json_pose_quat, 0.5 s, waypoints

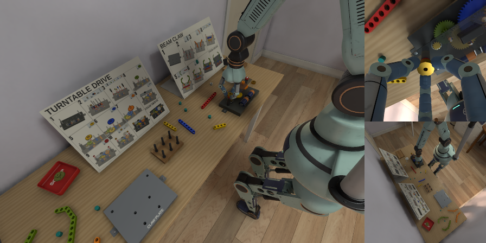R 340 -33 816, 0 0 -100, -92 -39 0, 20, tips 0 -17 147, 16 9 147, -16 9 146. Base. Camera 108 572 1355, 44 -48 -76, -79 -62 -6
{"arm": {"position": [0.340, -0.033, 0.816], "rotation": [0.001, -0.834, 0.552, 0.001], "gripper": 0.020, "thumb": [0.000, -0.017, 0.147], "index": [0.016, 0.009, 0.147], "middle": [-0.016, 0.009, 0.146]}, "base": [0.000, 0.000, 0.000]}

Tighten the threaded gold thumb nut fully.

{"arm": {"position": [0.340, -0.033, 0.817], "rotation": [0.002, -0.746, 0.666, 0.000], "gripper": 0.005, "thumb": [0.000, -0.009, 0.143], "index": [0.005, 0.004, 0.141], "middle": [-0.006, 0.003, 0.141]}}
